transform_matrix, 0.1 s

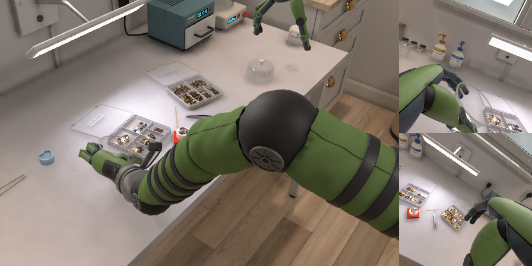R 688 -210 1049, 0 0 -100, 100 0 0, 118, tips 15 -28 141, 23 110 144, 6 110 144. L 864 209 843, 49 -67 -56, -86 -47 -20, 83, tips 15 9 144, 23 -89 144, 6 -88 144. Camera 247 773 1585, 44 -64 -63, -80 -60 4
right matrix: 0.000 1.000 -0.002 0.688 1.000 0.000 -0.001 -0.210 -0.001 -0.002 -1.000 1.049; gripper: 0.118; thumb: 0.015 -0.028 0.141; index: 0.023 0.110 0.144; middle: 0.006 0.110 0.144
left matrix: 0.133 -0.861 0.490 0.864 -0.579 -0.469 -0.667 0.209 0.805 -0.195 -0.560 0.843; gripper: 0.083; thumb: 0.015 0.009 0.144; index: 0.023 -0.089 0.144; middle: 0.006 -0.088 0.144

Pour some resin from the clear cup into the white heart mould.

right matrix: 0.000 1.000 -0.001 0.688 1.000 0.000 -0.001 -0.210 -0.001 -0.001 -1.000 1.049
left matrix: 0.117 -0.856 0.503 0.855 -0.699 -0.431 -0.571 0.142 0.706 -0.285 -0.649 0.839; gripper: 0.068; thumb: 0.015 0.003 0.145; index: 0.022 -0.083 0.144; middle: 0.006 -0.085 0.143
